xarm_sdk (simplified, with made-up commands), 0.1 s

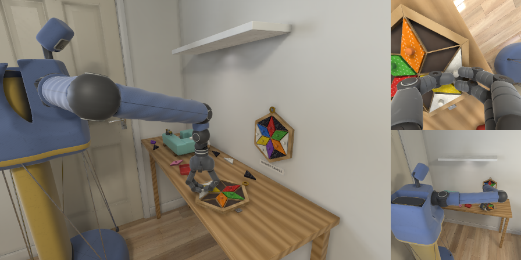R 575 -656 841, -1 -1 -100, -75 66 0, 3, tips 0 -15 158, 15 13 160, -15 8 159. Base. Camera 162 -1351 1355, 47 84 -27, 87 -50 -4
arm.set_servo_cartesian([574.9, -656.3, 841.0, 180.0, -1.1, -131.2])
arm.set_gripper_position(15)
arm.move_thumb(0.0, -14.8, 158.4)
arm.move_index(15.2, 13.1, 160.3)
arm.move_middle(-15.2, 7.7, 159.0)
base.move(0.0, 0.0, 0.0)

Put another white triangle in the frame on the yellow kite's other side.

arm.set_servo_cartesian([575.1, -656.0, 840.1, 180.0, -1.0, -131.2])
arm.set_gripper_position(53)
arm.move_thumb(0.0, -18.9, 158.3)
arm.move_index(15.2, 17.1, 160.2)
arm.move_middle(-15.2, 11.8, 159.0)
